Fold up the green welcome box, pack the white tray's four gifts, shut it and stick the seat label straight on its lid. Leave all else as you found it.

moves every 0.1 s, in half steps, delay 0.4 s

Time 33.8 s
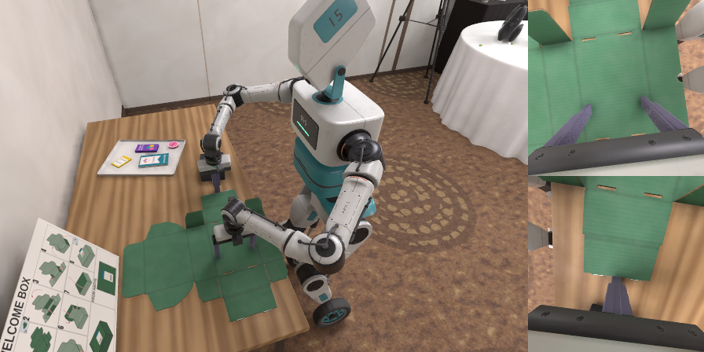C540 R449739501498600505404500470000e468658569 L475737419494598518595500531115e540665365

R505472476
R506466474
R508464470
R509462467
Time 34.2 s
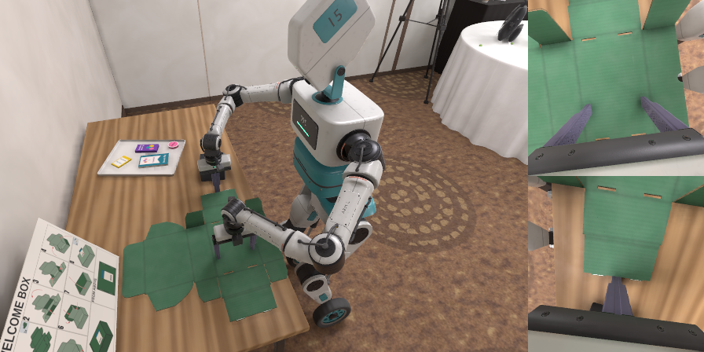C540 R449737501498600506404500471000e468657569 L475737419494598518595500531115e540665365

R509462462
R512464457
R514468453e489486468
R514474447e487484458
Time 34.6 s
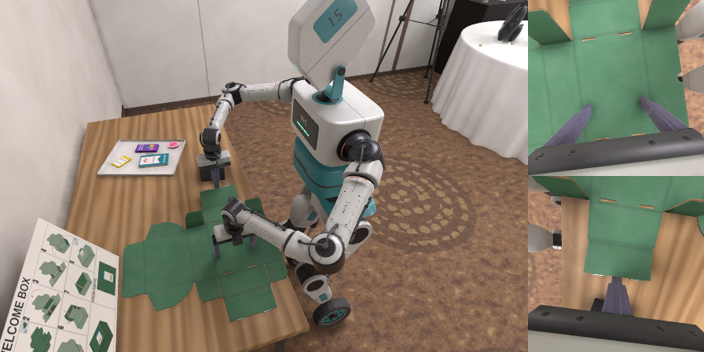C540 R450729499498600505404500470000e467654568 L475737419494598518595500531115e540665365

R514484447
R510512460495500497500
R505540476491500496500
R503546490483500494500
